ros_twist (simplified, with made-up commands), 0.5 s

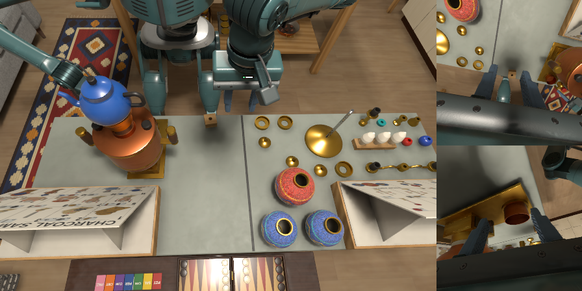R 325 -159 79, 14 56 -82, -97 26 1, 68. L 498 192 382, 1 1 -100, 0 -100 -1, 38. Base. Camera 777 129 770, -43 4 -90, 3 100 2

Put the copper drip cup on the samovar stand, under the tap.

right_twist: {linear: {x: 0.001, y: -0.200, z: -0.007}, angular: {x: 0.00, y: -0.01, z: -0.01}}
right_gripper: {position: 0.068}
left_twist: {linear: {x: 0.000, y: 0.000, z: 0.000}, angular: {x: 0.00, y: 0.00, z: 0.00}}
left_gripper: {position: 0.038}
cmd_vel: {linear: {x: 0.000, y: 0.000}, angular: {z: 0.000}}
